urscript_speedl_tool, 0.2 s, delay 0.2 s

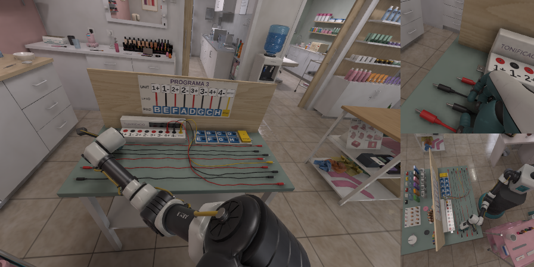R -379 558 522, -41 91 -3, -7 0 100, 10, tips 17 29 106, 17 65 108, 6 43 73, -10 40 66, -21 39 60. Base. Head -62 34. Camera 574, 7 61 79, 99 -11 0

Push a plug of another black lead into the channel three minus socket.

speedl(in_tool([-0.015, 0.000, 0.035, 0.01, 0.00, 0.00]), a=5)
rq_move(228)
set_thumb([0.000, 0.000, 0.000])
set_index([0.000, 0.000, 0.000])
set_middle([0.000, 0.000, 0.000])
set_ring([0.000, 0.000, 0.000])
set_little([0.000, 0.000, 0.000])
set_base([0.000, 0.000, 0.00])
set_head([0.00, 0.00])
